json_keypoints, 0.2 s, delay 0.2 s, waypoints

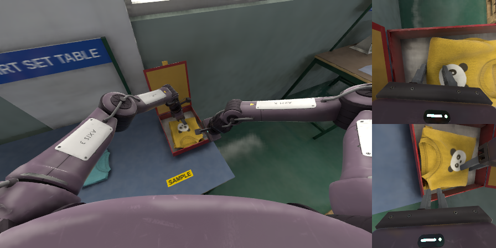R 487 -101 92, 31 22 -93, 85 37 37, 15. L 633 13 26, 3 -35 -94, -97 -23 5, 42. Base. Head 0 54. Camera 130 -1 693, 58 0 -82, 0 -100 0
{"right": {"points": [450.7, -127.6, 203.0, 472.4, -107.5, 85.4, 502.4, -94.6, 98.4]}, "left": {"points": [629.8, 54.4, 138.7, 603.1, 5.7, 27.9, 663.3, 19.7, 24.5]}, "base": [0.0, 0.0, 0.000], "head": [0.002, 0.949]}

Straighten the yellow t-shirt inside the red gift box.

{"right": {"points": [450.4, -126.8, 202.4, 472.1, -106.8, 84.8, 502.1, -93.9, 97.7]}, "left": {"points": [625.6, 53.6, 137.9, 619.3, 9.8, 25.8, 640.6, 14.8, 24.8]}, "base": [-0.1, 0.1, 0.000]}
